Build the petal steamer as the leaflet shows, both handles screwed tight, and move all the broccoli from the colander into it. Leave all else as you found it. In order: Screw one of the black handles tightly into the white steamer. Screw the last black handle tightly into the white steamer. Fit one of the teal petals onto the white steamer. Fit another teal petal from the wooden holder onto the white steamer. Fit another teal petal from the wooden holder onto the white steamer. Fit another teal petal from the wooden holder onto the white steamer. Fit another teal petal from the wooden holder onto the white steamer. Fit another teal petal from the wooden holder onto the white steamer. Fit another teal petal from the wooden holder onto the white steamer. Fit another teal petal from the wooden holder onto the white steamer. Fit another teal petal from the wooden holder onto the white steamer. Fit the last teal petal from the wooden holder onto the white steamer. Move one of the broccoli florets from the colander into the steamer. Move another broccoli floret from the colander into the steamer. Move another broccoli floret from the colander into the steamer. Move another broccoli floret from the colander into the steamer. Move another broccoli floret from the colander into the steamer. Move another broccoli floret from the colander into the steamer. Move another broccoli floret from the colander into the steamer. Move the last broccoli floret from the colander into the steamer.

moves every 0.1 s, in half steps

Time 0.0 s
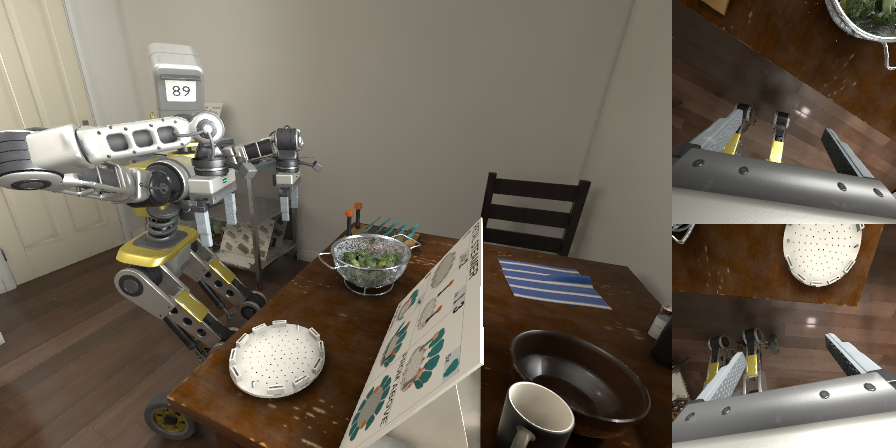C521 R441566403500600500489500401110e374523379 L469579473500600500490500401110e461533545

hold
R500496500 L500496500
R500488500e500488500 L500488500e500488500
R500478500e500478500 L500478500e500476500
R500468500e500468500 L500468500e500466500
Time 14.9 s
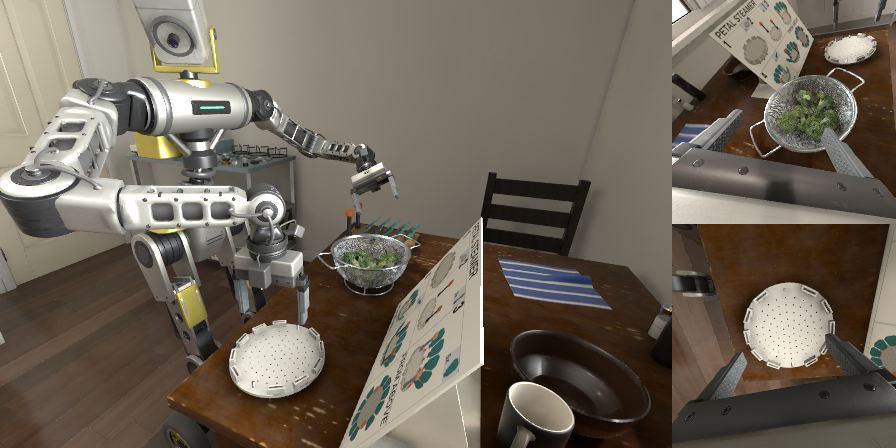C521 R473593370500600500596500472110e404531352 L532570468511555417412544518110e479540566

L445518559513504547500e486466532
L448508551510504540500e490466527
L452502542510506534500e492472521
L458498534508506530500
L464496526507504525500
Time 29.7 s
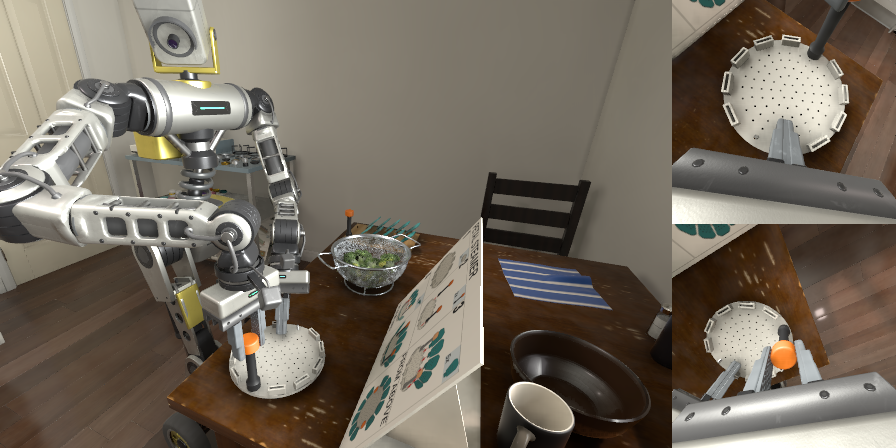C521 R467594349500600499433499426030e396533351 L474613381500581442400500500000e463567484

R500502503502618501500
R500502503502618501500e501508506
R500502503502616501500
R502502501502616501500
R500502503500618500500
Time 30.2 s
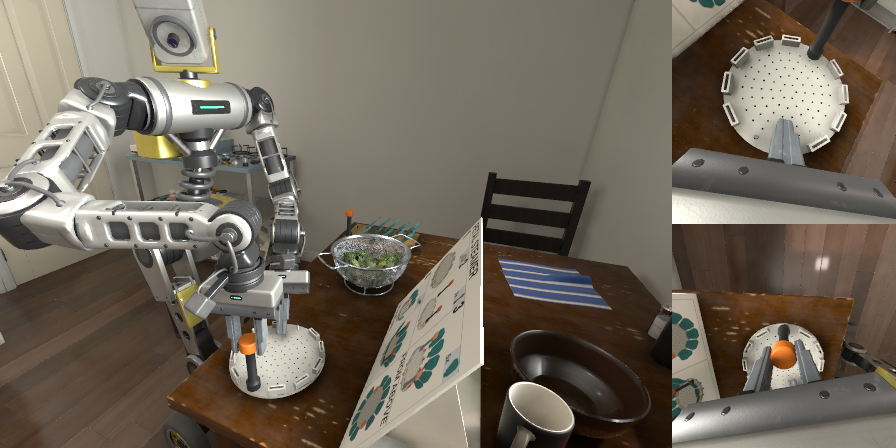C521 R467594349499600500403500525030e396536352 L474613381500581442400500500000e463567484

R499502502500618500500
R500502500500614500500e499512504
R502502501500598500500
R502502501500576500500
R502502501500542500500
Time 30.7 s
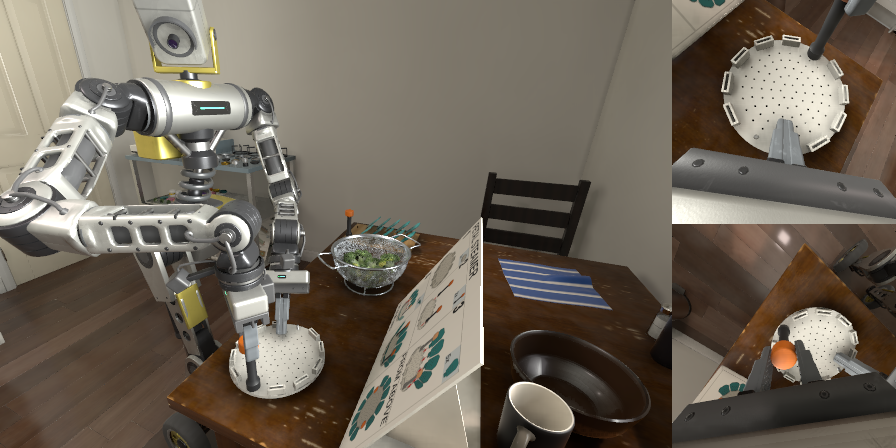C521 R467594349500600500457500590030e396539354 L474613381500581442400500500000e463567484

hold
hold
R502500501500500500514
R500500500
hold
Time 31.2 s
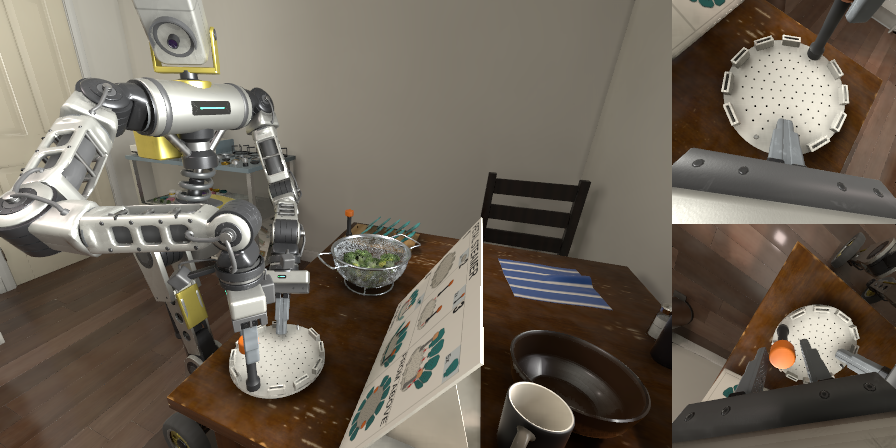C521 R467594349500600500460500592044e396540354 L474613381500581442400500500000e463567484

hold
R501502498500494500500
R501502498500472500500
R501502498500444500500
R501500498500416500500
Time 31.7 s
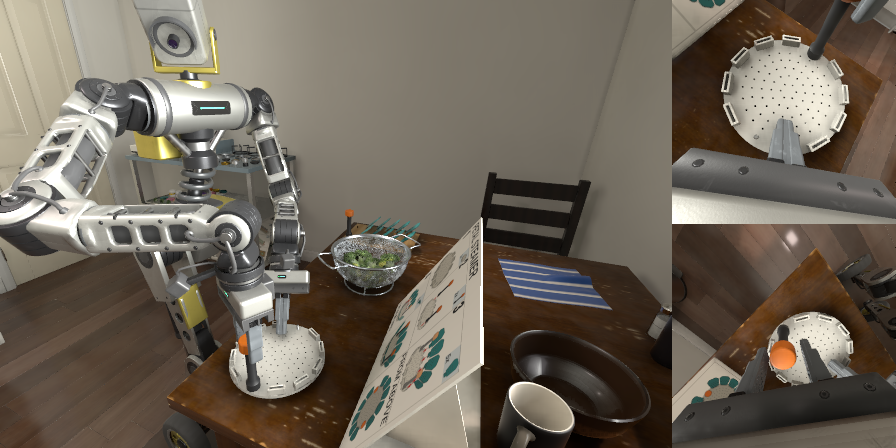C521 R467594349500600500441500581044e395539354 L474613381500581442400500500000e463567484

R501500498502398501500
R500502500502390501500e499482492
R500502497501388498500
R501500498501388498500
R501500498502388501500
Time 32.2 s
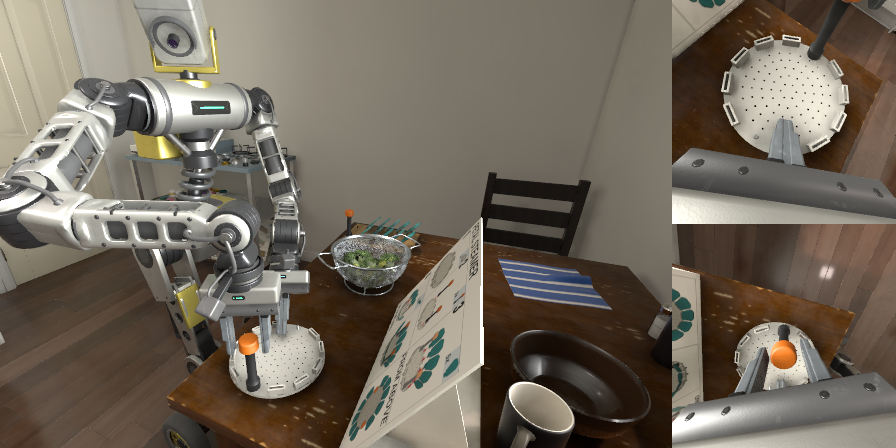C521 R467594349500600500401500484044e395535352 L474613381500581442400500500000e463567484

R500502500502388501500
R500502500500388500500
R501500498500388500500e500484493
R501500498500388500500
R501500498503390500500
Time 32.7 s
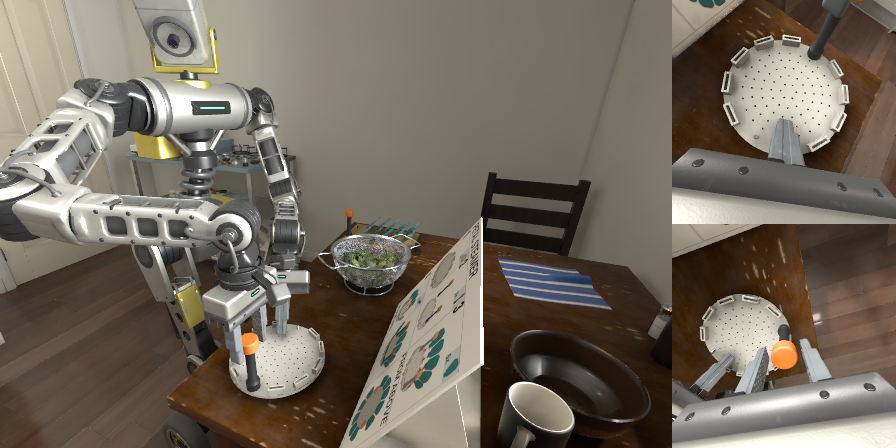C521 R467594349500600500464500407044e396532350 L474613381500581442400500500000e463567484

R500502500502388501500
R501502498500388500500
R500502500501388498500
R500502500501388498500e499486494
R501500498500388500500
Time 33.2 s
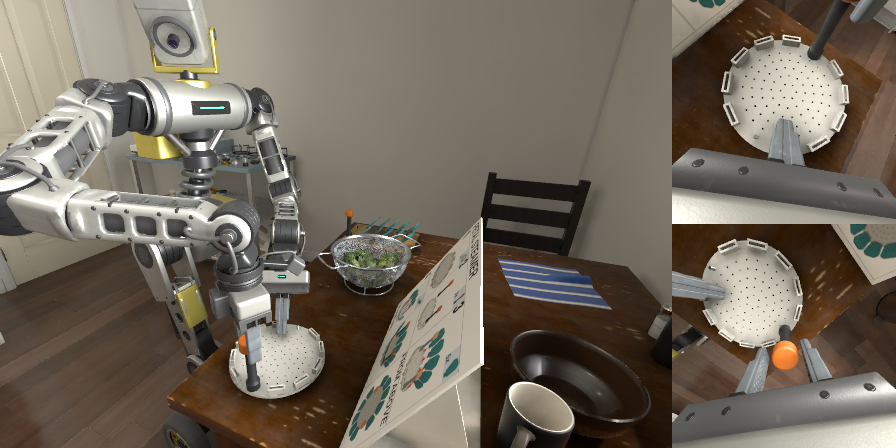C521 R467594349500600500554500416044e396529349 L474613381500581442400500500000e463567484

R501500498500388500500
R501502498500388500500
R501500498500388500500
R500500500502388501500
R500502500502388501500
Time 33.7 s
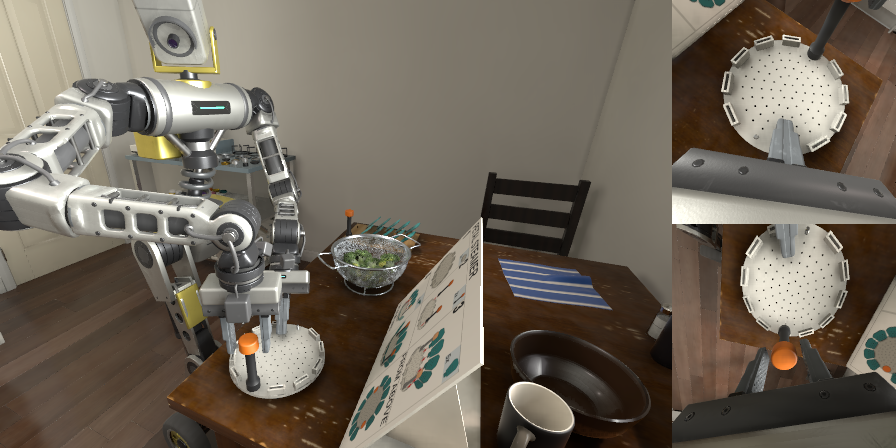C521 R467594349499600500600501505044e396527349 L474613381500581442400500500000e463567484

R501502498501388498500e501486496
R501502498501388498500
R500500497500392500500
R500502500500408500500
R500502500500428500500
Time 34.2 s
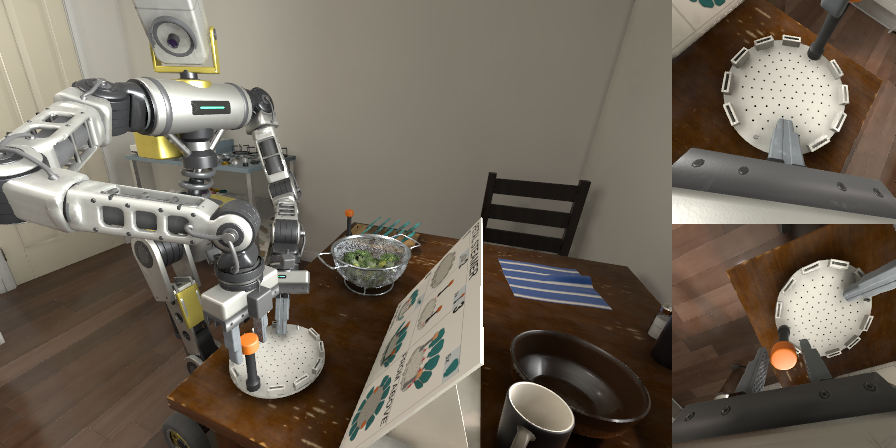C521 R467594349499600500546500589044e397525348 L474613381500581442400500500000e463567484

R500500500500460500500
R501500498500486500500
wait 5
R501502498
hold
hold
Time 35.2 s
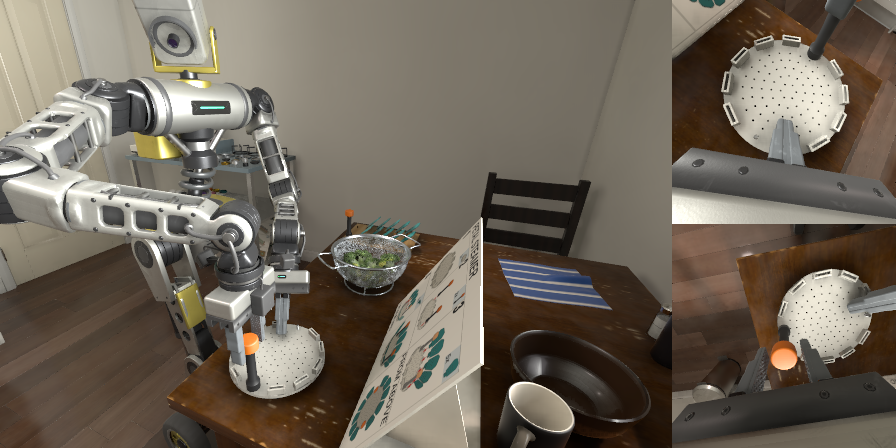C521 R467594349499600500535500594044e397525348 L474613381500581442400500500000e463567484

R500502500500500500460
R500502500500500500460
R501502498502500501461
hold
R501502498500504500500
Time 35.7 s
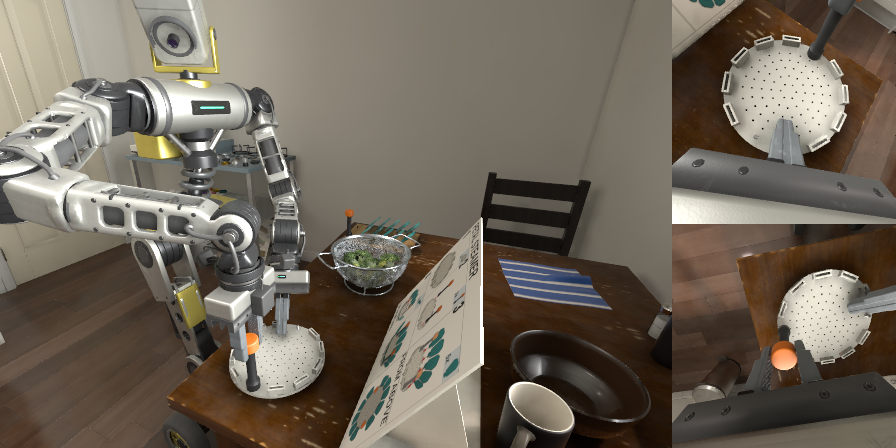C521 R467594349499600500535500594030e397525348 L474613381500581442400500500000e463567484

R501502498500528500500
R501502498500556500500
R501502498500584500500
R501502498500602500500e497502500
R501502498500610500500
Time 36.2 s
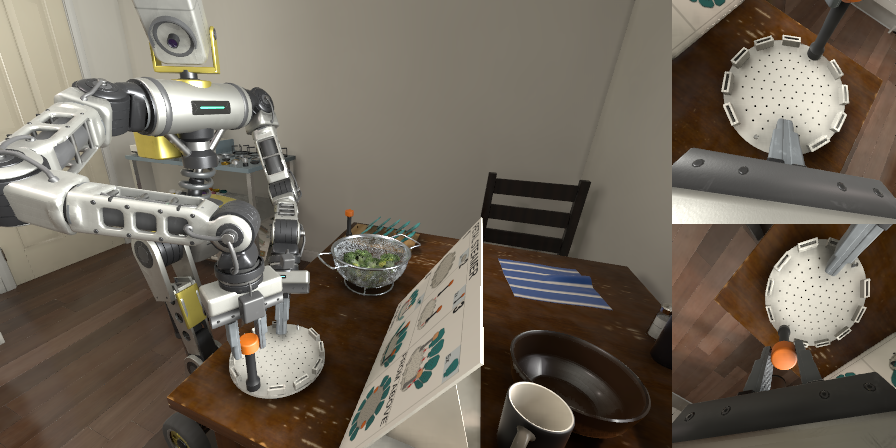C521 R467594349499600500586500550030e397526348 L474613381500581442400500500000e463567484

R501502498500612500500
R501502498499612502500
R501502498499612502500
R500502500499612502500
R500502500499612502500e499504502
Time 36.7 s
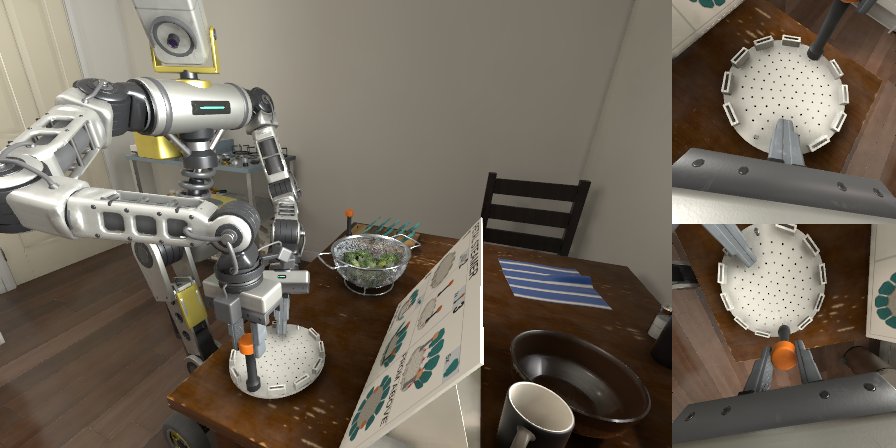C521 R467594349500600501592500460030e396529349 L474613381500581442400500500000e463567484

R498502499499610502500
R498502499499610502500
R498502499499612502500
R500502500500612503500
R500502500500612503500
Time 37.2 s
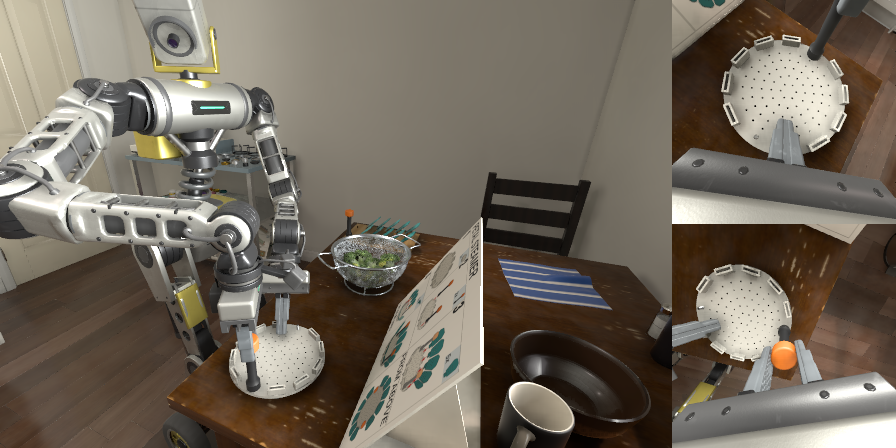C521 R467594349500600500502500400030e396531350 L474613381500581442400500500000e463567484

R500502500500612503500e503506502
R500502500500612503500
R500502500500612503500
R500502500500612503500
R500502500500612503500
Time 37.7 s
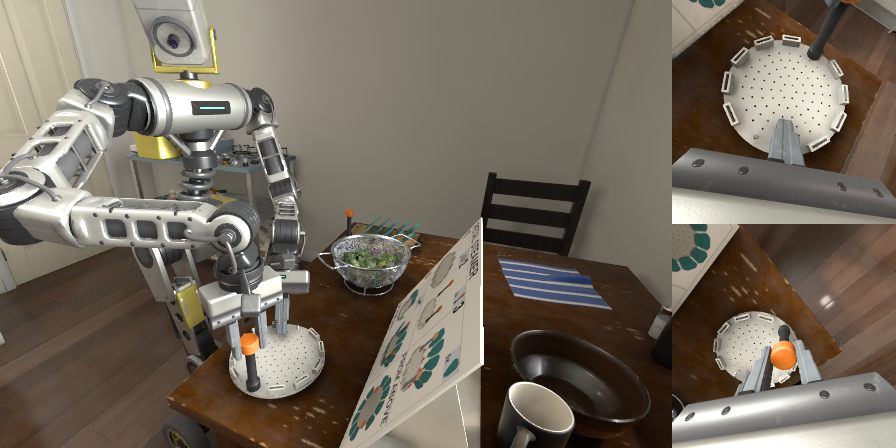C521 R467594349500600500414500448030e395534351 L474613381500581442400500500000e463567484

R500502500502612501500
R500502500502612501500e502508504
R500502500502612501500
R500502500502612501500
R500502500502612501500
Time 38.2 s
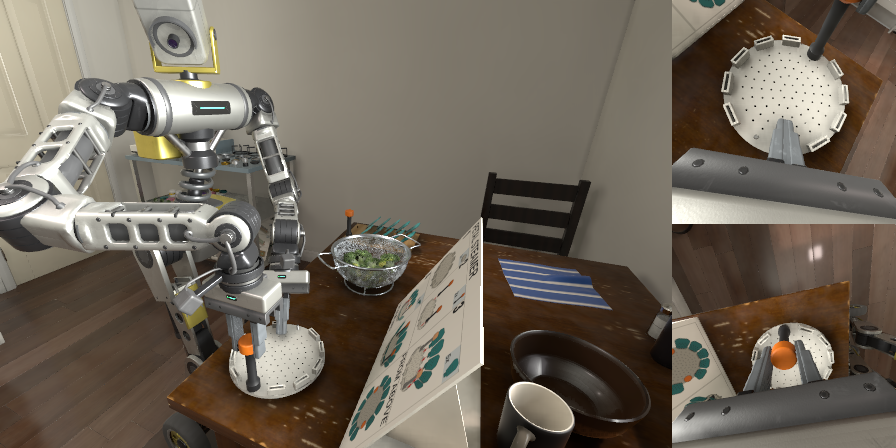C521 R467594349500600499408500538030e395537353 L474613381500581442400500500000e463567484

R500502500502610501500
R500502500502594501500
R500502500502572501500e500504503
R502502501502540501500
hold
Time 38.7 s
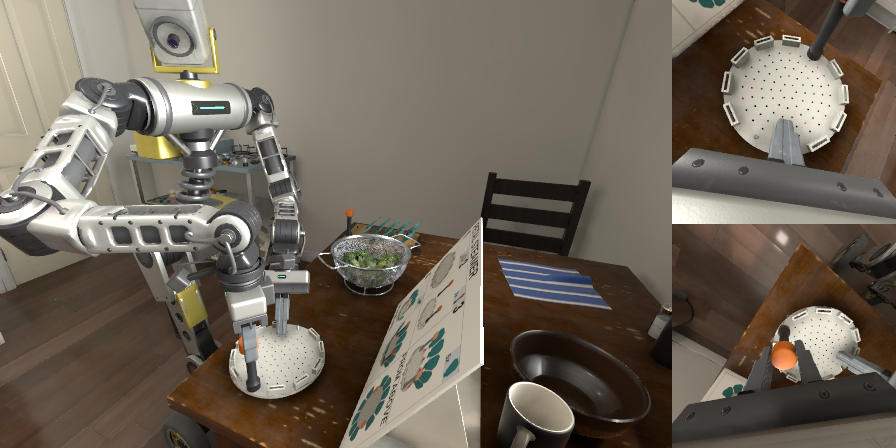C521 R467594349500600500459500591030e396539354 L474613381500581442400500500000e463567484

hold
R500502500502500501514
hold
hold
hold
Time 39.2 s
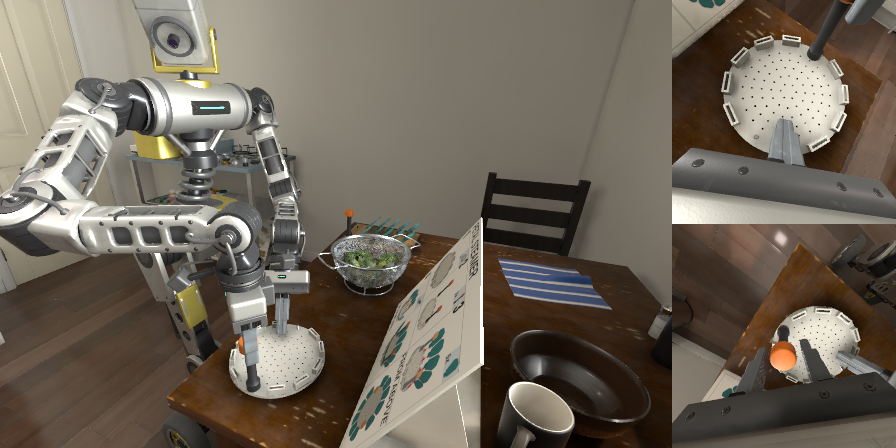C521 R467595349499600500459500591044e396539354 L474613381500581442400500500000e463567484

R501500498500496500500
R501500498501472498500
R501500498501444498500
R501500498500416500500
R501502498500398500500
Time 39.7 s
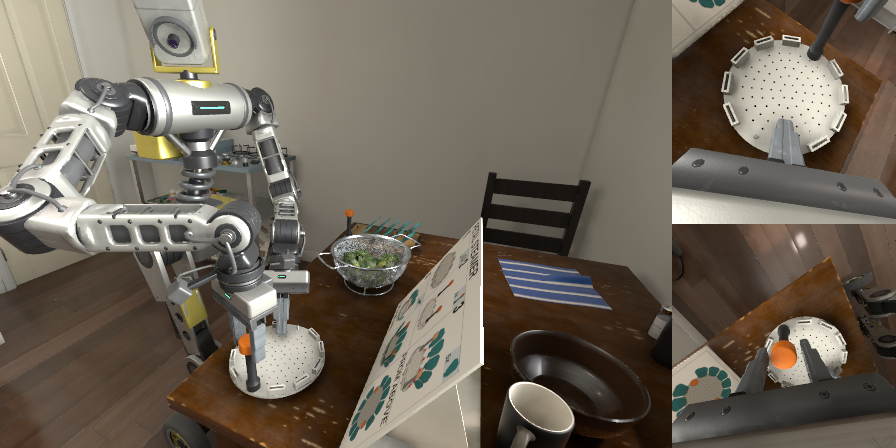C521 R467594349500600500421500562044e395538353 L474613381500581442400500500000e463567484

R500502497500390500500
R500502497500388500500
R500500500502388501500e501482491
R500500500502388501500
R501500498500390500500
